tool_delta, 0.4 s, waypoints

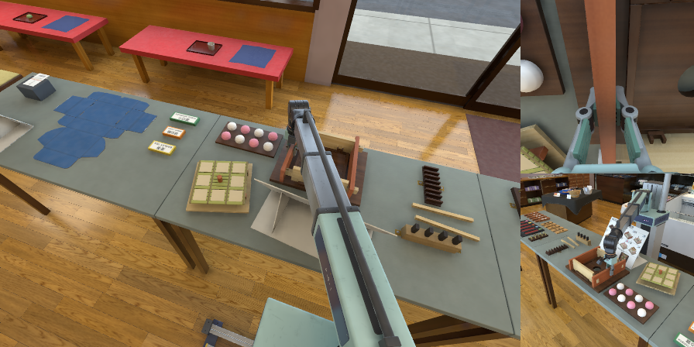R 140 827 759, 0 100 0, 94 0 -35, 15. Base. Camera 886, 0 79 61, 100 0 0

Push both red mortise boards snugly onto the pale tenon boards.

R500506501500500500485 B500500500
